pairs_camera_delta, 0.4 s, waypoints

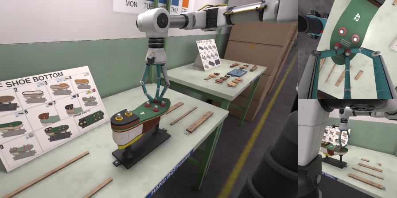R 30 -5 652, 1 92 39, -70 -27 66, 23, tips 0 -18 200, 15 9 200, -15 9 200. Base. Camera 482, 5 -89 -45

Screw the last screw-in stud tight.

position x=-1 y=+2 z=+0 rotation rx=+4.3 ry=-8.3 rz=+0.1 grip=+1 index index_x=+0 index_y=+0 index_z=+0 middle middle_x=+0 middle_y=+0 middle_z=+0 | base forward=+0 left=+0 turn_left=+0.0
